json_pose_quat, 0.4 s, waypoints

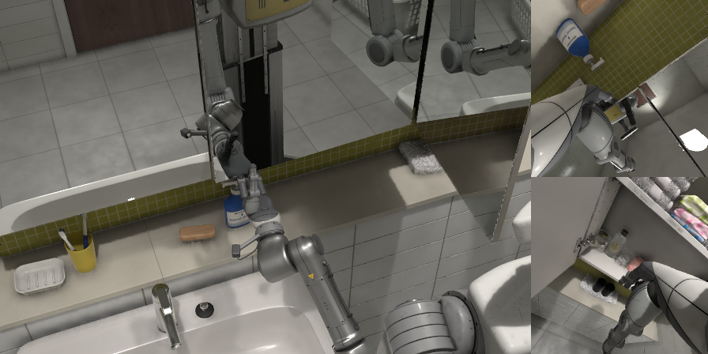R 577 -239 1402, 0 0 -100, 100 0 0, 104, tips 9 -10 133, 25 112 135, 7 113 135, -11 113 131. L 668 406 1241, 59 0 80, -80 0 59, 95, tips 10 4 133, 25 -109 134, 6 -106 135, -11 -108 131. Camera -566 645 2489, 68 -16 -71, -25 -97 -3
{"right": {"position": [0.577, -0.239, 1.402], "rotation": [0.001, -0.707, -0.707, 0.001], "gripper": 0.104, "thumb": [0.009, -0.010, 0.133], "index": [0.025, 0.112, 0.135], "middle": [0.007, 0.113, 0.135], "ring": [-0.011, 0.113, 0.131]}, "left": {"position": [0.668, 0.406, 1.241], "rotation": [0.672, 0.222, 0.221, 0.671], "gripper": 0.095, "thumb": [0.010, 0.004, 0.133], "index": [0.025, -0.109, 0.134], "middle": [0.006, -0.106, 0.135], "ring": [-0.011, -0.108, 0.131]}}

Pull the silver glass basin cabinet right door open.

{"right": {"position": [0.575, -0.239, 1.403], "rotation": [0.000, -0.707, -0.707, 0.000]}, "left": {"position": [0.606, 0.409, 1.241], "rotation": [0.739, 0.190, 0.237, 0.602], "gripper": 0.101, "thumb": [0.009, 0.007, 0.134], "index": [0.025, -0.108, 0.135], "middle": [0.006, -0.110, 0.135], "ring": [-0.011, -0.110, 0.132]}}
